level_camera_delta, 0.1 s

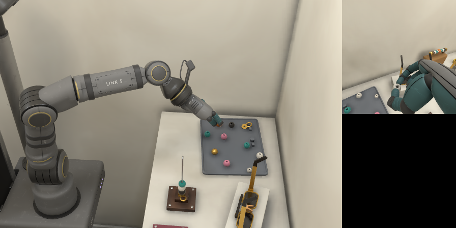R 122 794 911, 50 80 33, 54 1 -84, 5, tips 15 26 90, 16 49 92, 6 38 52. Base. Camera 1824, 0 65 76, 100 0 0

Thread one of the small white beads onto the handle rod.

R470502463499508499495t500506498i501494497m500500500 B500500500
